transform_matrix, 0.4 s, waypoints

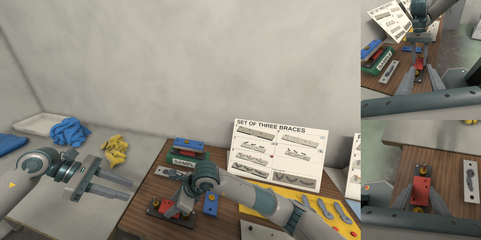R 468 39 55, 13 45 -88, 96 -28 -1, 52. L 445 180 195, 5 -82 -57, -100 -6 0, 38. Base. Camera 145 1 639, 87 0 -49, 0 -100 0
right matrix: 0.249 0.960 0.126 0.468 0.846 -0.279 0.454 0.039 0.471 -0.006 -0.882 0.055; gripper: 0.052
left matrix: 0.035 -0.998 0.050 0.445 -0.574 -0.061 -0.817 0.180 0.818 -0.001 -0.575 0.195; gripper: 0.038
base: 0.000 0.000 0.000

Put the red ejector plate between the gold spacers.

right matrix: 0.249 0.960 0.127 0.468 0.846 -0.279 0.455 0.039 0.472 -0.006 -0.882 0.037; gripper: 0.042
left matrix: 0.037 -0.998 0.054 0.446 -0.587 -0.065 -0.807 0.180 0.809 -0.001 -0.588 0.195
